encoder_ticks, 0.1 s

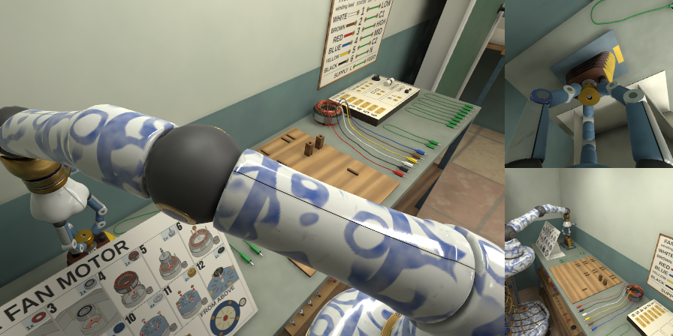R joints -21 67 -22 40 21 76 166, 684 159 147, 0 1 -100, -94 -35 0, 27, tips 0 -21 146, 19 11 146, -19 10 147. Torso joints 586. Base. Camera 204 243 632, 44 -62 -65, -81 -58 0
1805,2811,1798,2502,2290,2908,3942,27,0,-21,146,19,11,146,-19,10,147,586,0,0,2048

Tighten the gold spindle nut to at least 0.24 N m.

1804,2805,1799,2511,2288,2905,3930,13,0,-16,144,12,9,143,-13,6,144,586,0,0,2048
